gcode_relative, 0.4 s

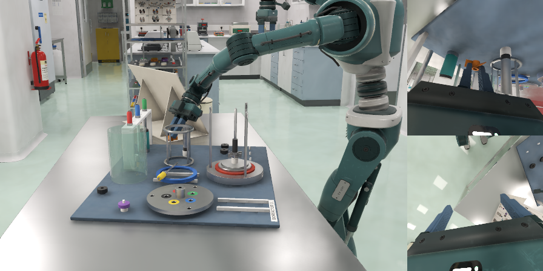R 407 -88 378, 0 0 -100, 0 100 0, 110. L 567 392 76, 19 62 -76, -96 29 0, 16. Base. Camera -219 1592 474, 46 -84 -27, -88 -48 0

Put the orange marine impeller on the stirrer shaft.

T2 G91 G1 X-41.1 Y14.9 Z76.2 A0.0 B0.0 C-7.1 S0.1
